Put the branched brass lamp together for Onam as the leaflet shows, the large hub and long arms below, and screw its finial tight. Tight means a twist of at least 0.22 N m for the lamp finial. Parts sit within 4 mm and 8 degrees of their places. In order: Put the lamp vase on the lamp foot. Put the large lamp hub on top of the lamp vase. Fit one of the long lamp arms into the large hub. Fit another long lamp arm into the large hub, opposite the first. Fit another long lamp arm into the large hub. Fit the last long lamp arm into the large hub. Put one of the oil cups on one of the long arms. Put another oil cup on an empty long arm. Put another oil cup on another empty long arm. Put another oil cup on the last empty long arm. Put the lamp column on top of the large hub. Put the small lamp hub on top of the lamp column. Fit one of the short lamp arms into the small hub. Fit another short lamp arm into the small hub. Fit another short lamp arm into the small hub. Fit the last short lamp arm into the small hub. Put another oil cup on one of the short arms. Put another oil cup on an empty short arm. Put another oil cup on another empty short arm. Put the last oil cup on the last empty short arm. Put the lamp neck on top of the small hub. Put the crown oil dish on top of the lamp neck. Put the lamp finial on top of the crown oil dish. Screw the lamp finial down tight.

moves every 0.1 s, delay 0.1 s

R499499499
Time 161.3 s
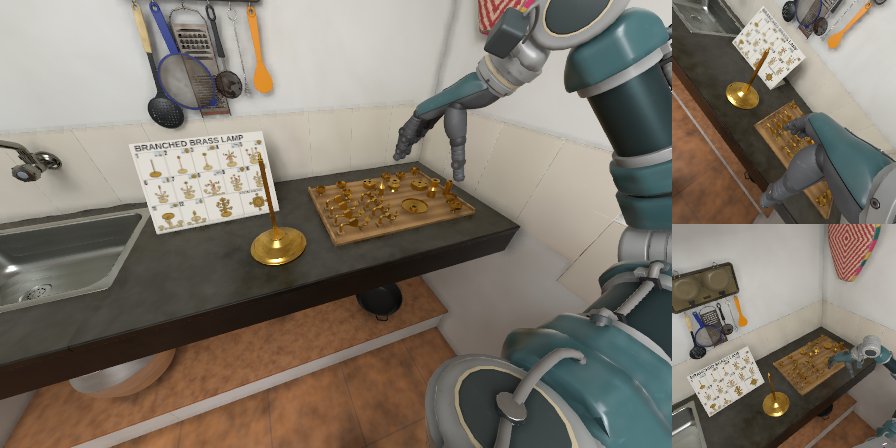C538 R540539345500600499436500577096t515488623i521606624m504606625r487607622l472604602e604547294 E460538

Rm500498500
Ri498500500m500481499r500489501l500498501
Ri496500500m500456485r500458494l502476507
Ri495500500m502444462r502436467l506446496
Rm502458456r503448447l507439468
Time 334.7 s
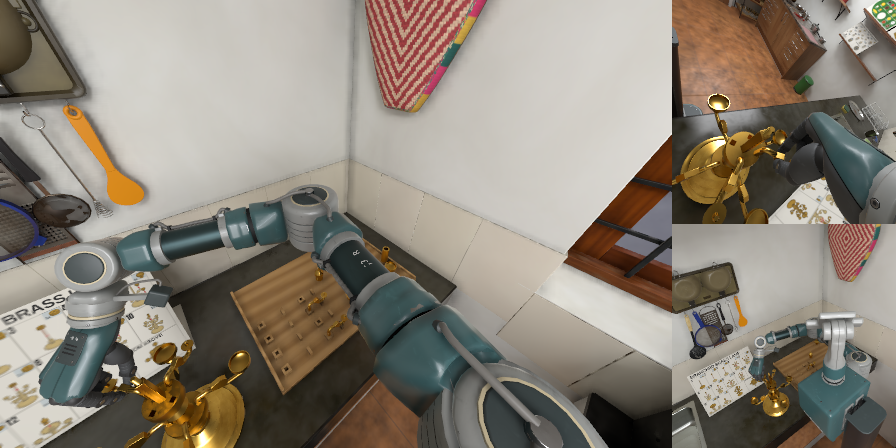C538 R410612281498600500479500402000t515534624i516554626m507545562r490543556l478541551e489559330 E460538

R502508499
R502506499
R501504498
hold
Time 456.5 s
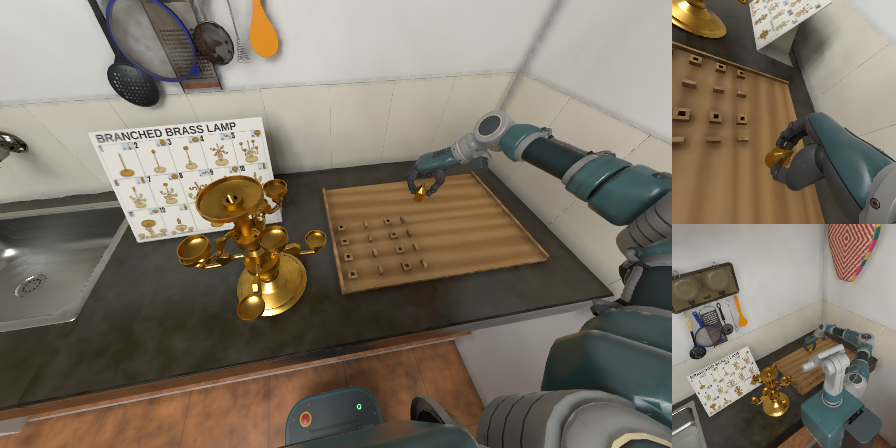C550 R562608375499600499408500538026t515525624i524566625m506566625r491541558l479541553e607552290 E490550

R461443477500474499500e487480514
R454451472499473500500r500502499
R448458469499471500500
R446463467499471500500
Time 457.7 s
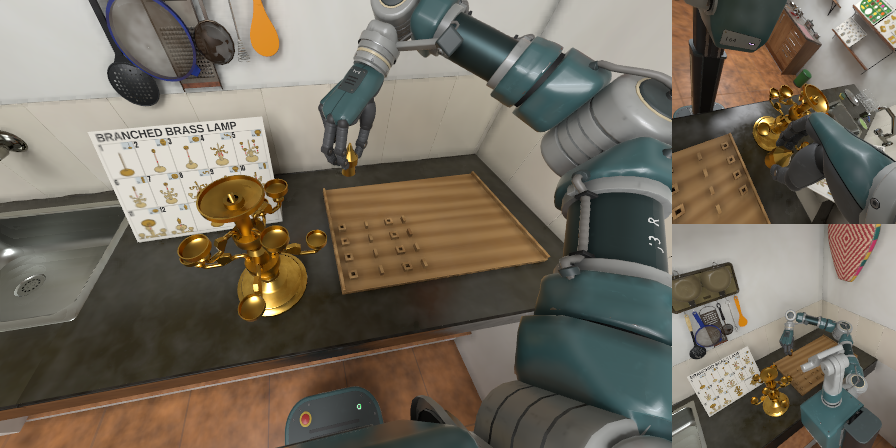C550 R500557339500600498434499425026t515525624i524566625m506566625r490543556l478541551e572530314 E490550

R444469466499473500500e440482514
R445471467499474500500e438482509
R447475468500476500500e439484504
R451481470500480500500e443487500
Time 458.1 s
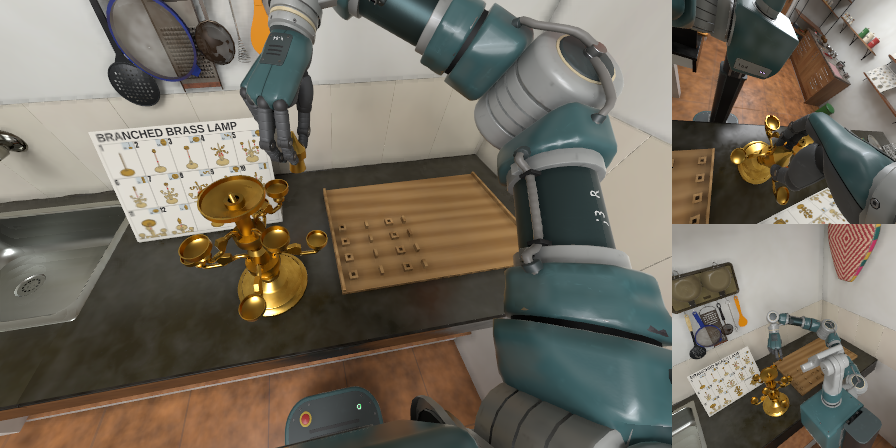C550 R481546327500600498462498407026t515525624i524566625m506566625r490543556l478541551e554524318 E490550

R456487472500483500500e449491497
R465497478500486500500e459497497
R475508484500489500500e472504499
R485515490500493500500e485508501
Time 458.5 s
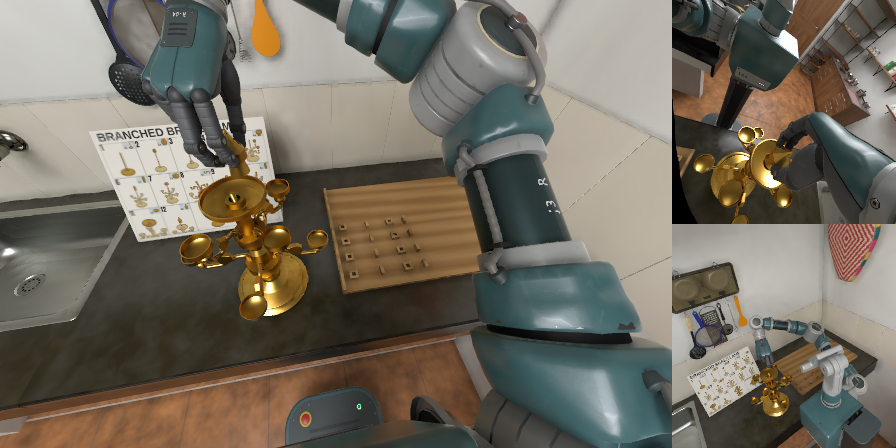C550 R462541316501600498489498401026t515525624i524566625m506566625r490543556l478541551e531520318 E490550

R493515495e495508502
R498510498e500506502
R500505499e502503501
hold
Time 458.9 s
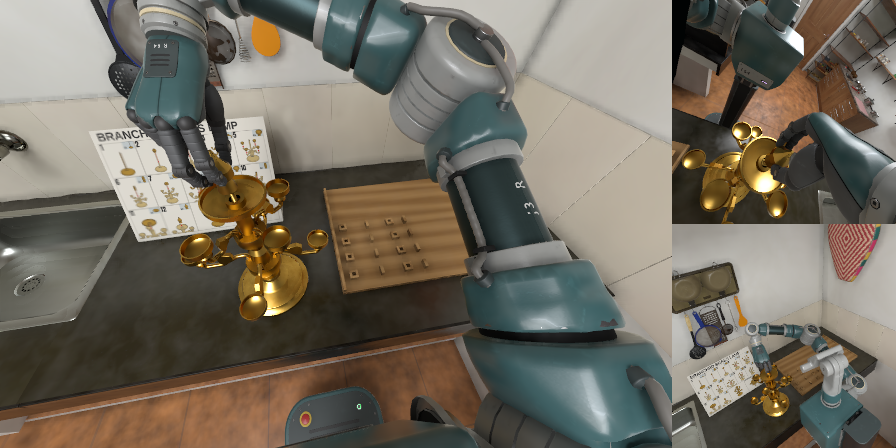C550 R459547314501600498493498400026t515525624i524566625m506566625r490543556l478541551e530522318 E490550

R500500498
hold
hold
hold
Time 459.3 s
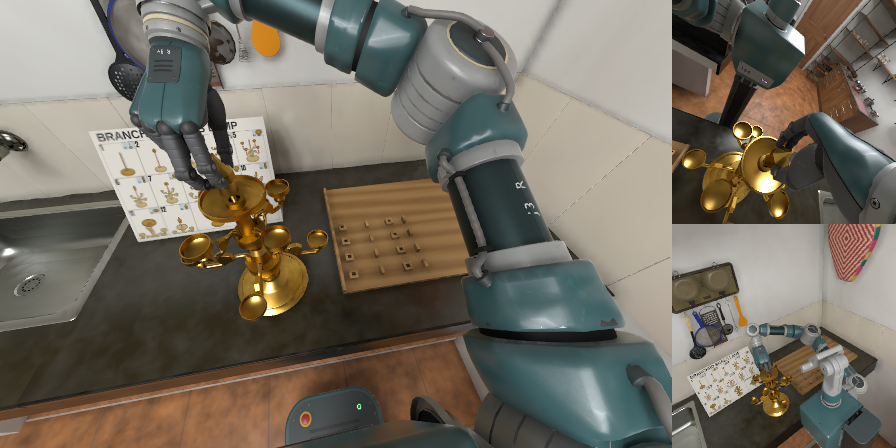C550 R459547314501600498493498400026t515525624i524566625m506566625r490543556l478541551e530522318 E490550

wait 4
R500500499
R500501499
R499502499
R499504499
R499505498
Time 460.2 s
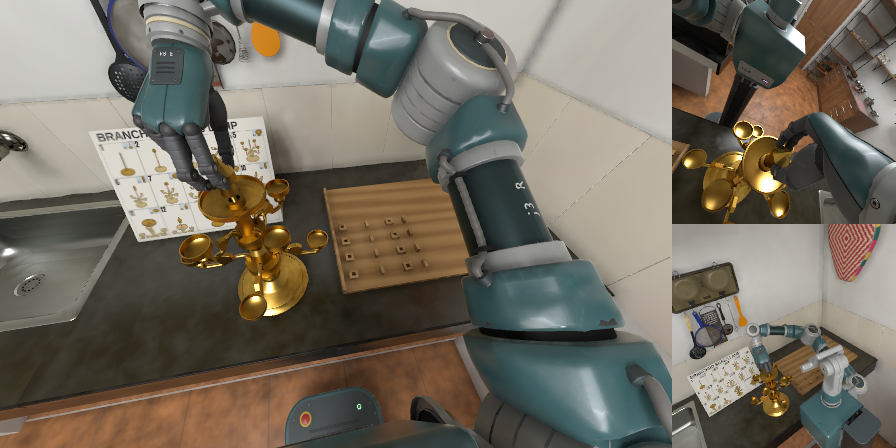C550 R459548315501600498493498400026t515525624i524566625m506566625r490543556l478541551e530523318 E490550

R500505498
R499505498
R499504499
hold
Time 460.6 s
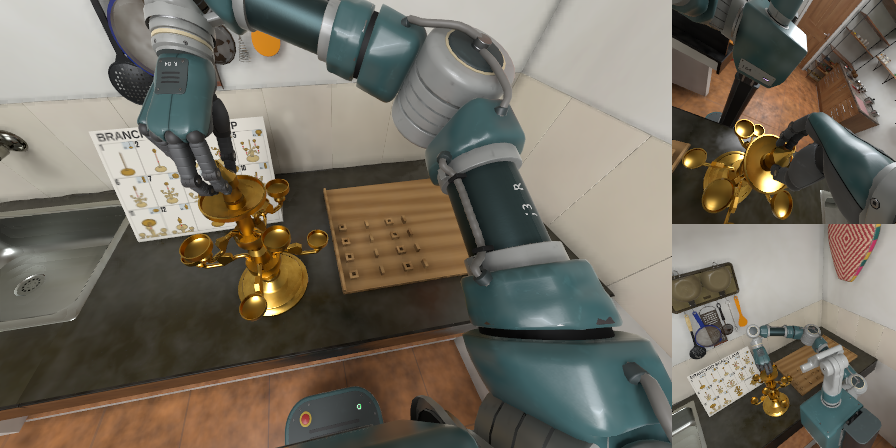C550 R459551315501600498493498400026t515525624i524566625m506566625r490543556l478541551e531524319 E490550

R499499498
hold
hold
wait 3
R499499498500507501500t501520495i498489497m501490497
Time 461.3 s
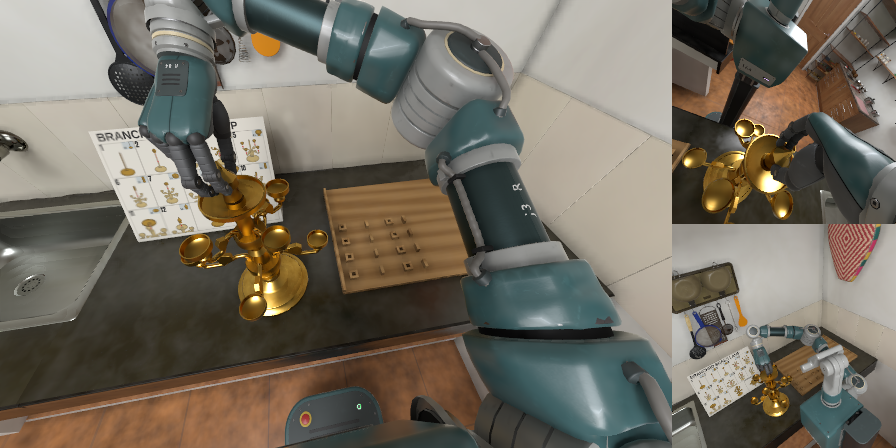C550 R459550315501600498493498400026t515525624i524566625m506566625r490543556l478541551e531524319 E490550

R499499498500514501500
R499500498500525500500
R498500498500534500500e533495499
R498500498500546500500
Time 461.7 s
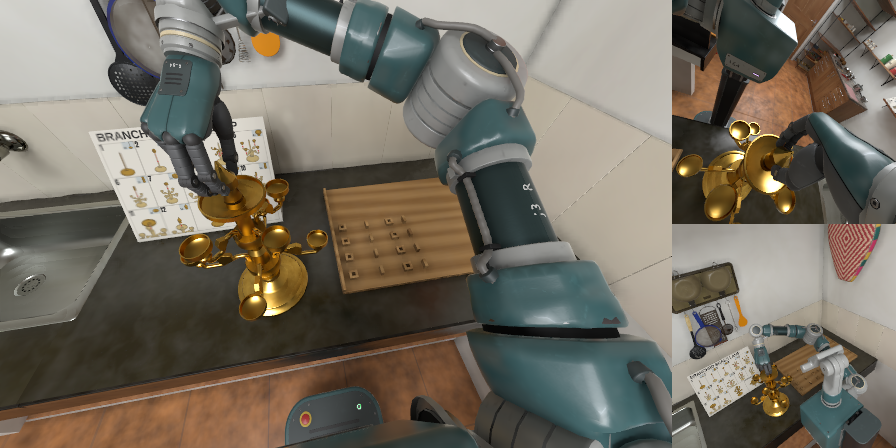C550 R459550315500600498469498405026t514524625i524565625m507566625r490543556l478541551e539524319 E490550

R498500498500553500500e550483489
R498500499500557500500t503522494
R498500499501558500500e545470476
R498500499501558500500
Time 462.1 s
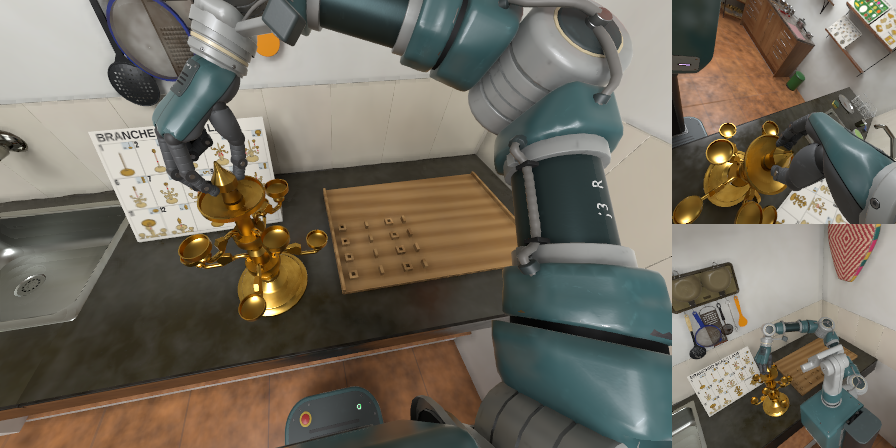C550 R459550315500600498413499451026t514524625i524565625m507566625r490543556l478541551e558515313 E490550

R498500499501558500500e524452461
R498500499500557500500e509444453
R499500499501556500500
R499501499501555500500e477438438
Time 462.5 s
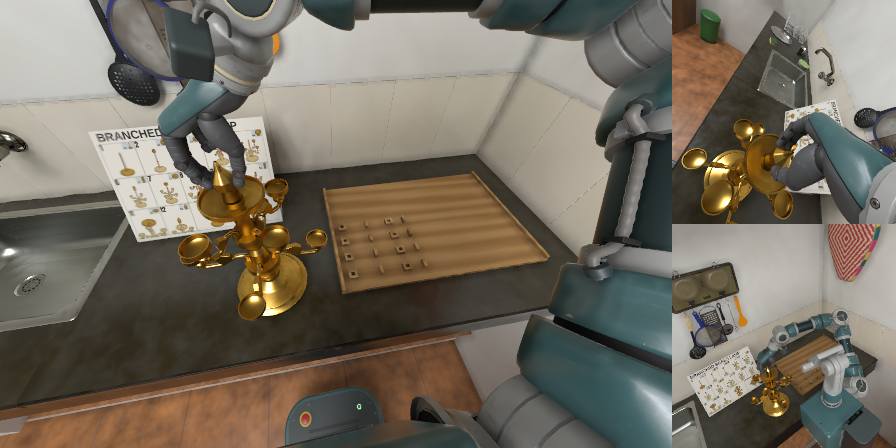C550 R458550315499600498404500528026t514524625i524565625m507566625r490543556l478541551e562493295 E490550

R499501499501555499500
R499500499500556499500e455459448
R500500499500558499500t505521494e456480474
R500500500501559499500e457496498
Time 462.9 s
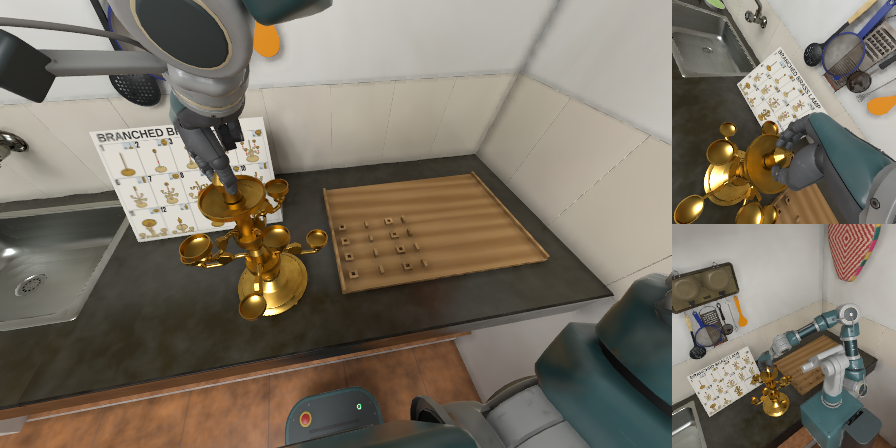C550 R458550315499600499442500581026t513525624i524565625m507567626r490543556l478541551e551478278 E490550

R500500499501558499500e455506514
R499500499501558499500e453514525
R499500498500558499500e451516523
R498499498500558499500e453521524
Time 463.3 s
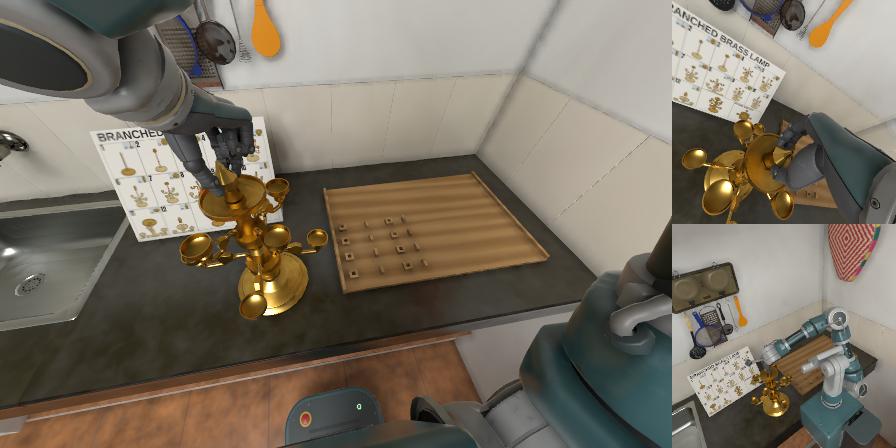C550 R459550316498600500529501596026t515524625i524565625m507566625r490543556l478541551e530480283 E490550

R498499498500557499500e458530531
R499499498499548499500e469533533
R499499497499536499500e479528527
R499499497500521499500
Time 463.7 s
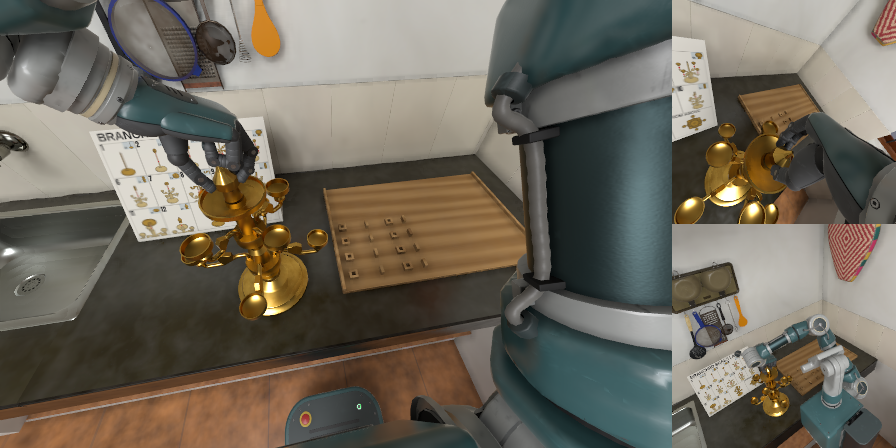C550 R459550315498600500585501553026t515525624i524565625m507566626r490543556l478541551e518491294 E490550

Rt505521494m499489495
R499499497499502500500
hold
R498499498
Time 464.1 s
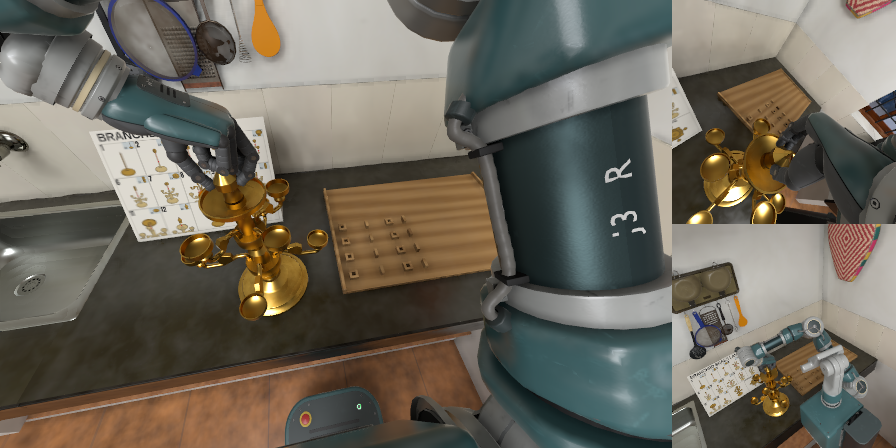C550 R459550315499600500591501542026t517525625i524566625m507566625r490543556l478541551e517492295 E490550

R498500498t501513497i499493498m500494498
R498500498500499500500t500502500i500499500m500499500
R498500498500496500500t500499500i500501500m500501500
R498500498500493500500t500498500i500501500m500501500
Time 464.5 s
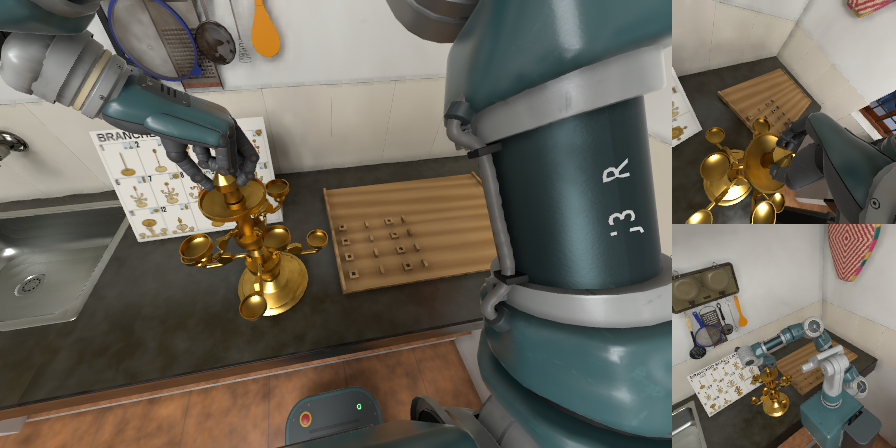C550 R459550315499600500590501543029t517524625i524567626m507568626r490543556l478541551e517493295 E490550

R499500499500487499500t500498500i500501500m500502500
R499500499500478500500t500497500i500502500m500502500
R499500499500467500500t499495500i500507500m500507500r500498502l500499501e521493499
R500500499500455500500m500507499r500499504l500499503e532492499
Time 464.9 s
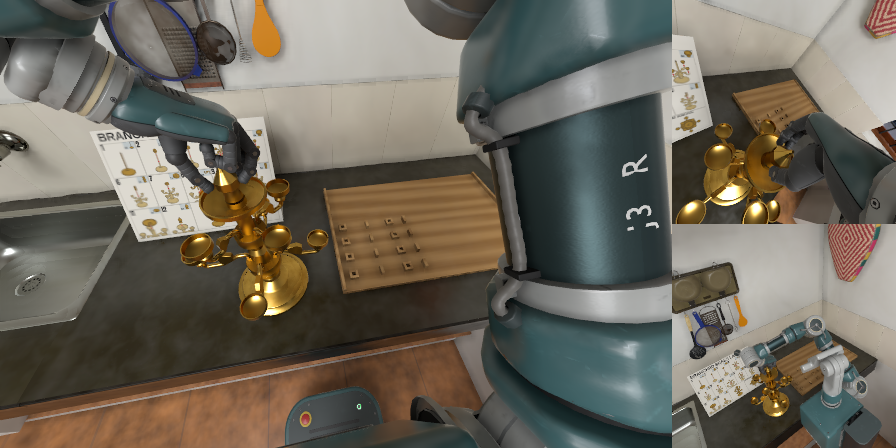C550 R459551315499600499574501568035t516521625i524571626m507571626r490543556l478541551e523491295 E490550

R500499498500446500500t499498500i500504500r500498507l501498506
R500500498500442500500m500501500r500499506l500500504e549508516
R500500500500441500500r500499503l500500502e551521524
R500500499500441500500r500500502l500500502
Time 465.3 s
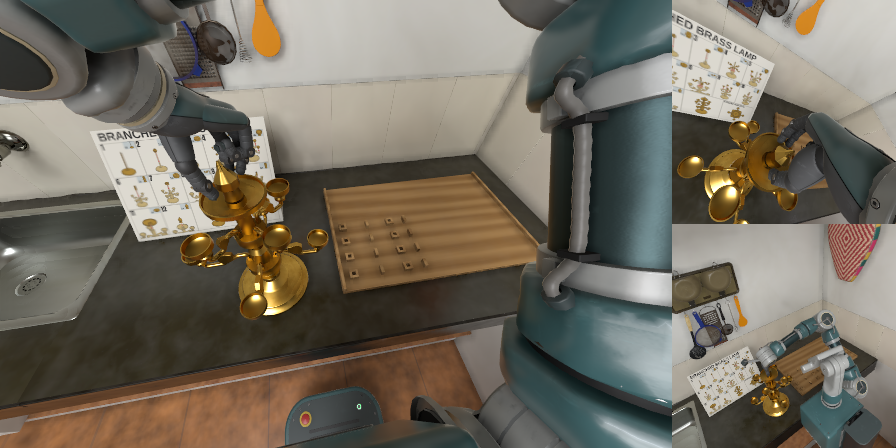C550 R459551315499600499504501600042t516518625i524575626m507576625r490541563l478540556e540494301 E490550

R499500499500442500500m500499500r500500502
R499500498500442500500
R499500498500442501500r500500502l500500502e539544521
R499501498500443501500
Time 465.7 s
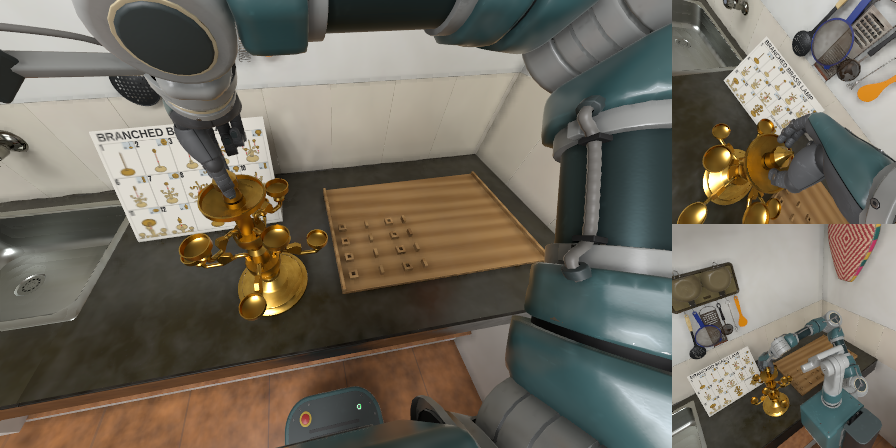C550 R459550315500600499430501571041t516518625i524575626m507575625r490541565l478540558e558509310 E490550

R499500498499444501500
R499500498499444500500l501499501
R498500499499444500500
R499501499499443500500e478538518
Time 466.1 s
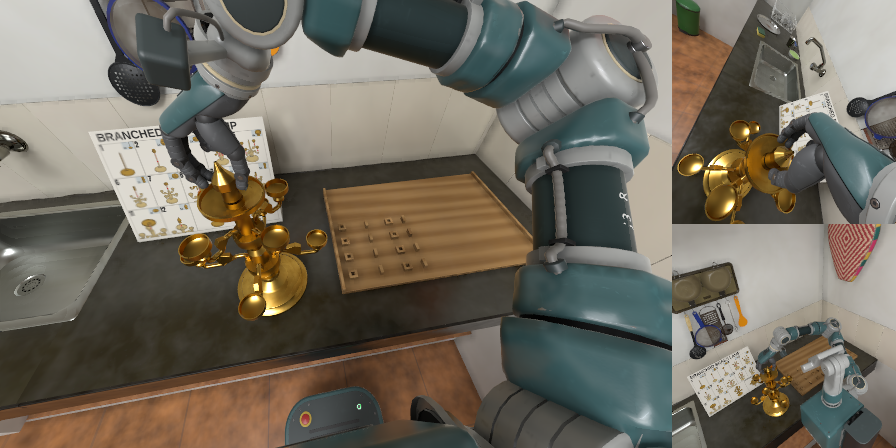C550 R459550315500600499401500511041t516518625i524575626m507575625r490541566l479539560e561523316 E490550

R499501498500442500500
R500500498500441500500
R500500497500441500500e454512508
R499500498499441499500e450502503
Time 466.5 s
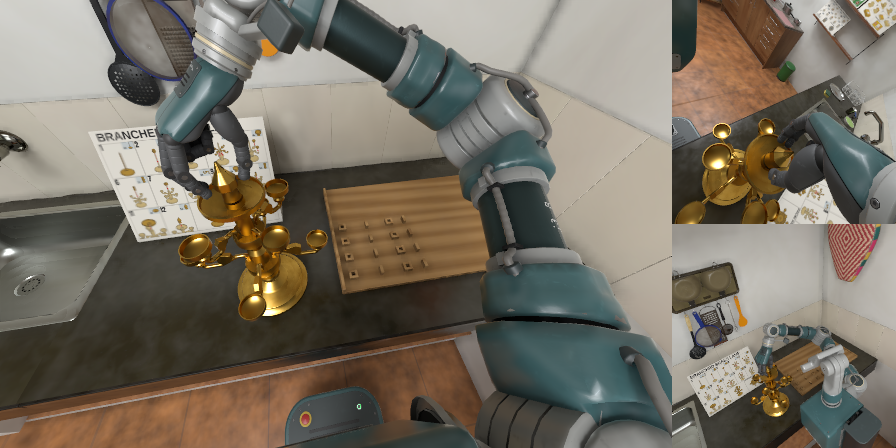C550 R459551315499600499424499435041t516519625i524575626m507575625r490541566l479539560e550536322 E490550

R500500498500443499500e452492498
R500500498500454499500e460489496
R500499498500468499500e473487495
R500499498500483499500
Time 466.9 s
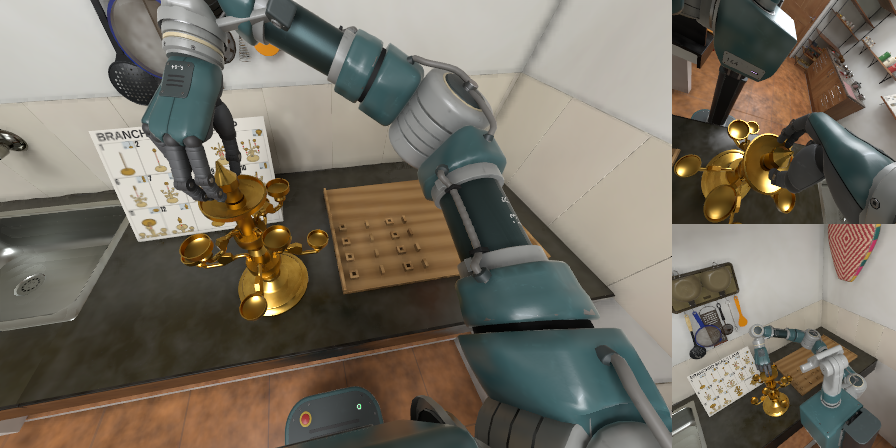C550 R459551314499600498488498401041t516519625i524575626m507575625r490541566l479539560e531533322 E490550

hold
hold
hold
Rt499502500i500498500m500499500
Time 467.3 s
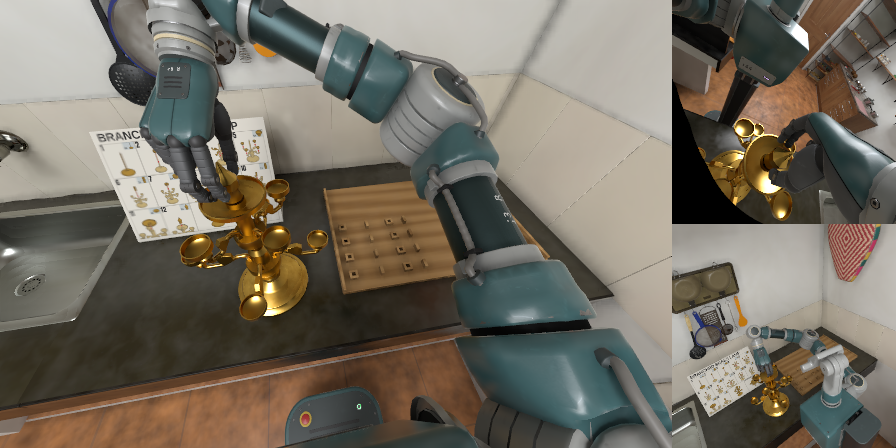C550 R459551314500600498493498400041t516519625i524575626m507575625r490541566l479539560e529533321 E490550

Rt499506500i500494500m500495500
R499500498500502500500i500494500m500495500
R499500498500503500500t500506500i500493500m500495500
R500500498500504500500t500500499i500493500m500495500
R500500498500508500500i500493500m500495500
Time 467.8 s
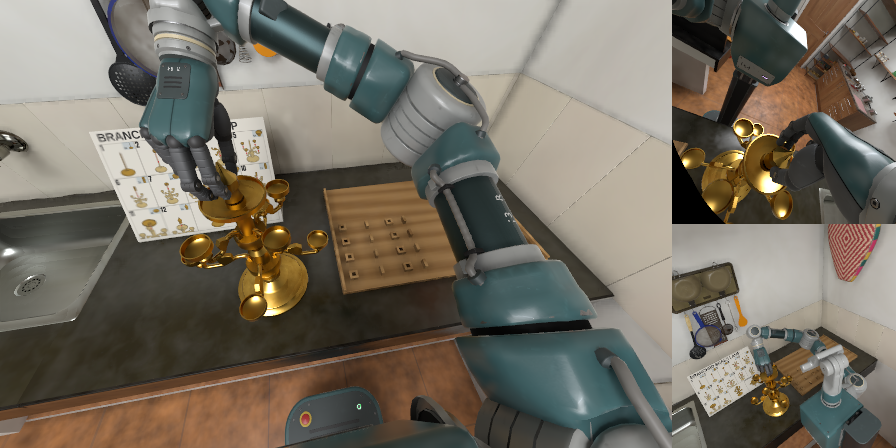C550 R459551314499600498491498400031t515522625i524567626m507569625r490541566l479539560e530533321 E490550

R499500498501515500500i500493500m500495500
R499500499501525500500t501501500i500499499m500494500e523498501
R499500499501534500500t501505500i499496499m500498499
R499500500500545500500t502513498i498493498m499496498r500500498l500501498e544492497
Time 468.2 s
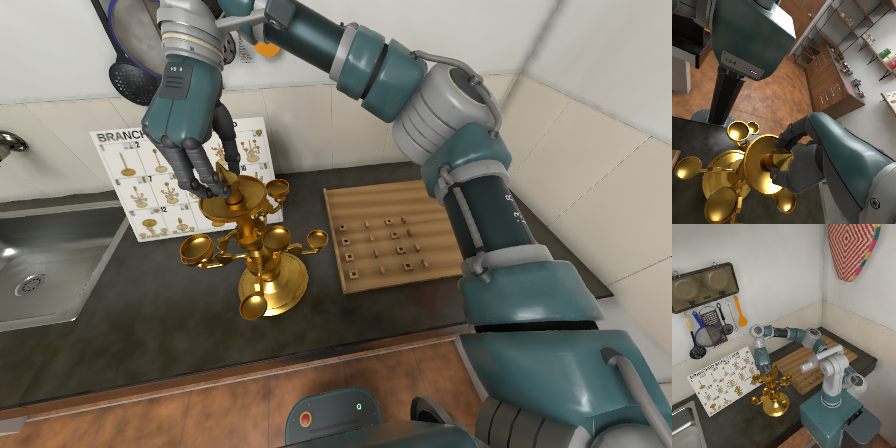C550 R459551314500600499466499406029t514520624i525564626m507565626r490541566l479539560e538532322 E490550

R498500501500553500500t502520495i498489497m499492496r500500497l501500497
R499500500501557501500t502521495i498488496m499491496l501500497e550481488
R498500500501558501500t502521495i498486496m500489496r500500497l501500497
R499500500501558501500t502520495r500500497e538466478
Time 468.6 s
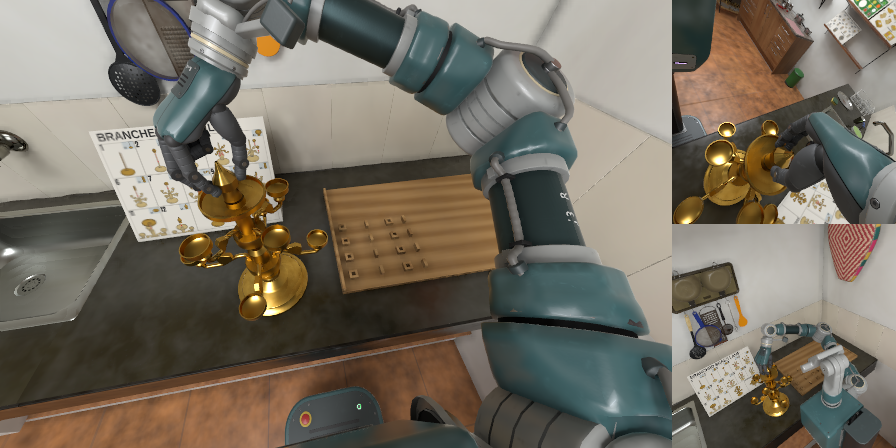C550 R459551315500600500412500453026t514523624i524563626m506565625r490540563l479539557e557525318 E490550

R499500501500558501500l500500498
R500500500501557500500r500500497l500500498
R500500500501556500500e502450468
R500501500501555500500t504520495r500501497l500501498
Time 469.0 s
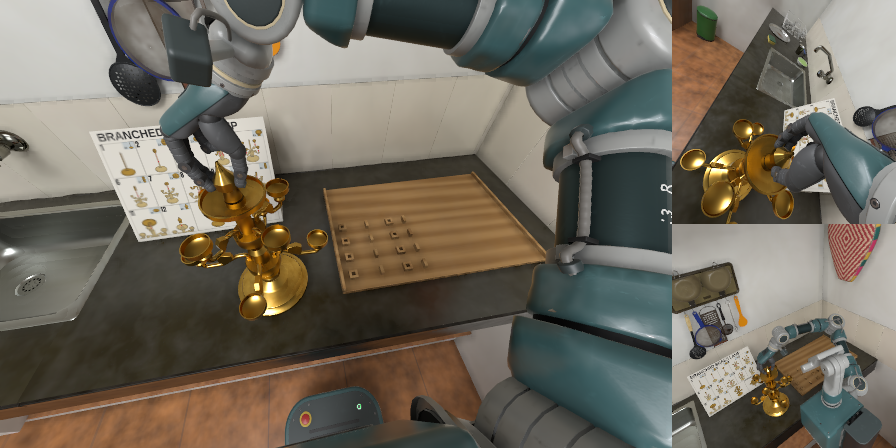C550 R459551315500600499404500530026t513523624i525563626m507565626r490540560l479539554e564507307 E490550

R501500499501555500500e478450466
R501500499500556500500
R501501499501558499500r499501498l500501499e455457466
R501501499501558499500
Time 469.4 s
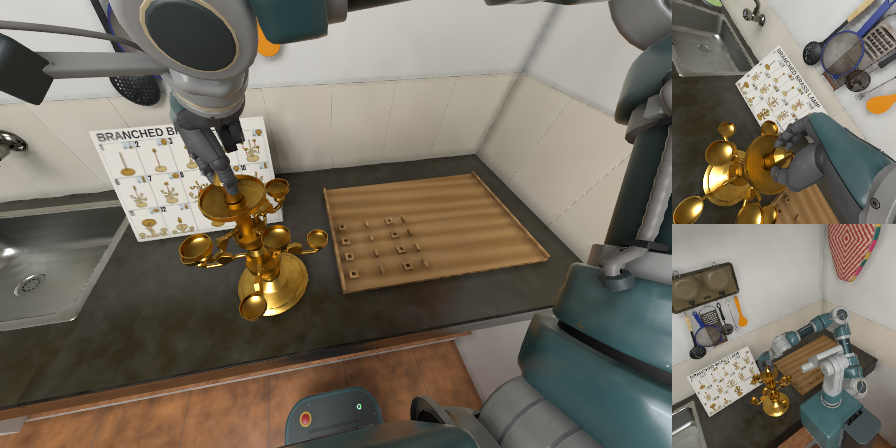C550 R459550315499600499452501588025t514523624i525563626m507565626r490541558l479540552e552489294 E490550

R501500498501558499500
R501500498500558499500i497486495r500502499l500501499e445489484
R501500498500559499500
R500500497500558499500e449507500
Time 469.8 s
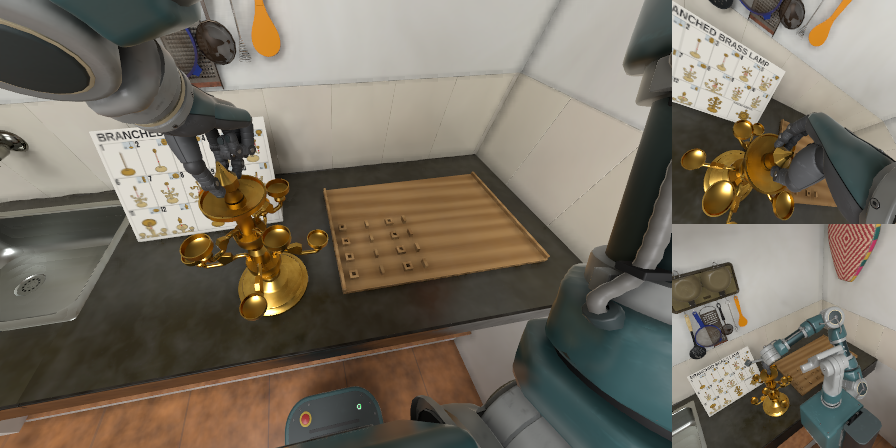C550 R459550316498600499529501596025t514523624i525563626m507565626r490543556l478542551e531482286 E490550

R500500496500557499500e457522519
R500500497500547499500e470530529
R499500497500535499500e480528527
R499499496500520499500
